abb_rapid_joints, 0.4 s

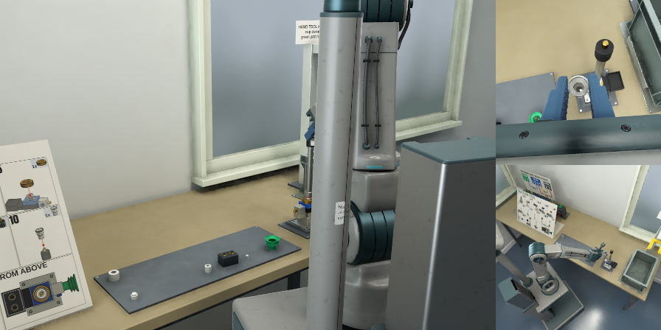R joints 0 4 -25 121 59 31 97, 549 -121 292, 68 14 -72, 21 -98 1, 22. Torso joints 499. Base. Camera -665 463 610, 91 -30 -29, -31 -95 1
MoveAbsJ [0.1,3.7,-25.2,121.3,58.9,30.9,97.0], vmax, fine, tool0;
g_MoveTo 22.3;
Set_torso [498.6];
Set_base [0.0,0.0,0.0];

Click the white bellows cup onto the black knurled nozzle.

MoveAbsJ [0.4,5.3,-25.8,117.1,59.5,27.7,103.2], vmax, fine, tool0;
g_MoveTo 0.2;
